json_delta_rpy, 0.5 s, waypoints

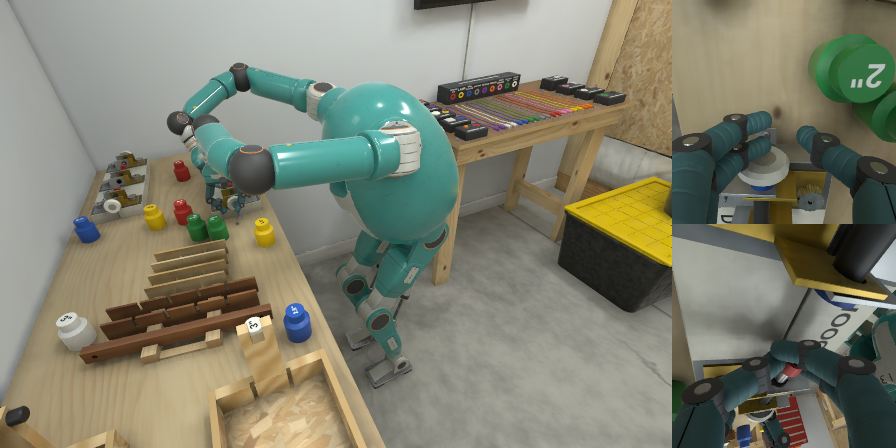R 445 -193 921, -36 45 -82, -91 -35 21, 0, tips 0 -7 143, 12 -2 140, -12 19 149. L 459 -47 923, 0 -1 -100, 100 -3 0, 20, tips 0 19 146, 12 -18 147, -12 -18 147. Base. Camera 467 878 1443, -27 -77 -57, -92 38 -7

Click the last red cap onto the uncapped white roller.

{"right": {"position": {"x": 2.0, "y": -1.0, "z": 0.0}, "thumb": {"thumb_x": 0.0, "thumb_y": 2.3, "thumb_z": -1.2}, "index": {"index_x": 0.0, "index_y": 1.0, "index_z": -0.3}, "middle": {"middle_x": 0.0, "middle_y": -4.0, "middle_z": -1.0}}, "left": {"position": {"x": 0.0, "y": 2.0, "z": 0.0}, "rotation": {"roll": -0.1, "pitch": -0.1, "yaw": -0.2}, "grip": 0.30, "thumb": {"thumb_x": 0.0, "thumb_y": 13.0, "thumb_z": 0.0}, "index": {"index_x": 0.0, "index_y": -13.0, "index_z": 0.0}, "middle": {"middle_x": 0.0, "middle_y": -13.0, "middle_z": 0.0}}, "base": {"forward": -0.5, "left": 0.5, "turn_left": 0.0}}
